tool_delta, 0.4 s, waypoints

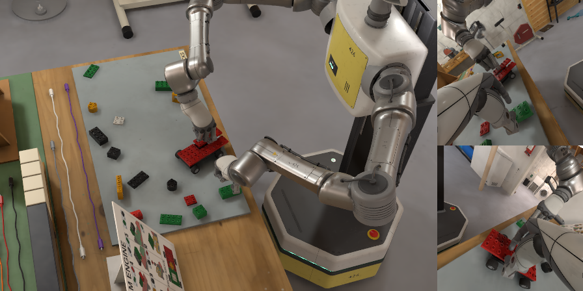R 10 1454 1267, 0 100 1, 62 1 -78, 6, tips 17 35 122, 18 66 124, 7 49 68, -11 47 61. L 93 1461 1093, 0 100 1, 44 1 -90, 9, tips 17 -33 122, 19 -69 124, 7 -47 80, -11 -43 71. Base. Camera 1518, 3 76 65, 100 -4 0

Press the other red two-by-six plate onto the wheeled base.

R500501504500500500494t501507498i501492496m500500500r500499501 L500499499500500500499t500500500i500500500m500500500r500500499 B500500500
